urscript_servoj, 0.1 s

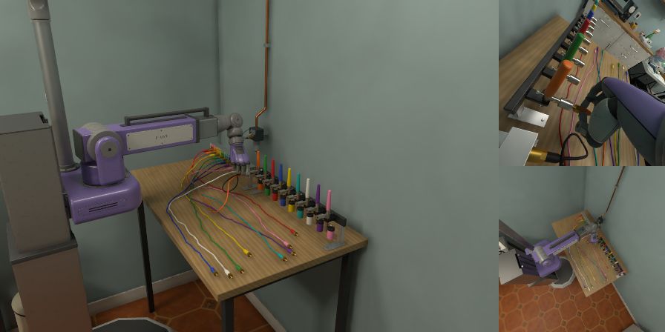R joints -6 88 70 -28 -97 110, 595 -25 100, 6 12 -99, -25 -96 -14, 0, tips 14 38 104, 19 57 103, 7 33 70, -8 29 64, -17 31 56. Torso joints 693. Base. Camera -190 -1332 742, 49 79 -36, 85 -53 0
servoj([-0.1095, 1.5345, 0.070, -0.4864, -1.6915, 1.9212])
rq_move(255)
set_thumb([0.014, 0.038, 0.104])
set_index([0.019, 0.057, 0.103])
set_middle([0.007, 0.033, 0.070])
set_ring([-0.008, 0.029, 0.064])
set_little([-0.017, 0.031, 0.056])
set_torso([0.693])
set_base([0.000, 0.000, 0.0000])

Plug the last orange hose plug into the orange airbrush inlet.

servoj([-0.1088, 1.5342, 0.073, -0.4871, -1.6899, 1.9199])
set_thumb([0.022, 0.062, 0.084])
set_index([0.026, 0.034, 0.083])
set_middle([0.007, 0.033, 0.071])
set_ring([-0.009, 0.029, 0.063])
set_little([-0.017, 0.031, 0.058])
set_base([0.000, 0.000, 0.0001])
